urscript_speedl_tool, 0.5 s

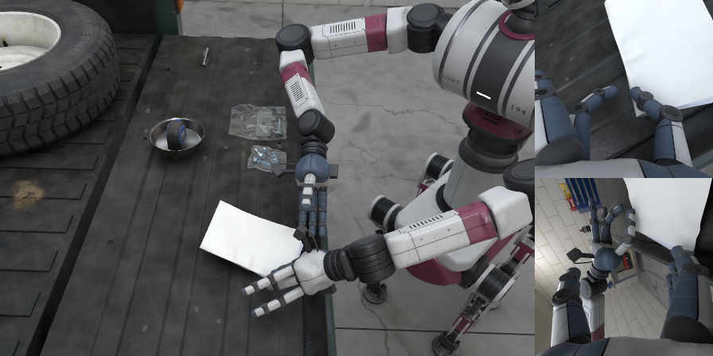R 106 798 737, -10 36 -93, 18 92 34, 126, tips 0 -76 145, 23 73 147, 0 74 147, -23 74 147. L 27 860 623, -75 61 25, 51 30 81, 17, tips 0 18 145, 23 -101 130, 0 -17 146, -23 -103 129. Camera 882, 1 68 73, 100 -2 0

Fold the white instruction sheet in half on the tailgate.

speedl(in_tool([-0.009, -0.044, -0.019, 0.00, 0.00, 0.00]), a=5) # right
rq_move(0) # right
set_thumb([0.000, 0.000, 0.000]) # right
set_index([0.000, -0.014, 0.006]) # right
set_middle([0.000, 0.000, 0.000]) # right
set_ring([0.000, 0.000, 0.000]) # right
speedl(in_tool([0.000, 0.000, 0.000, 0.00, 0.00, 0.00]), a=5) # left
rq_move(214) # left
set_thumb([0.000, 0.000, 0.000]) # left
set_index([0.000, 0.000, 0.000]) # left
set_middle([0.000, 0.000, 0.000]) # left
set_ring([0.000, 0.000, 0.000]) # left
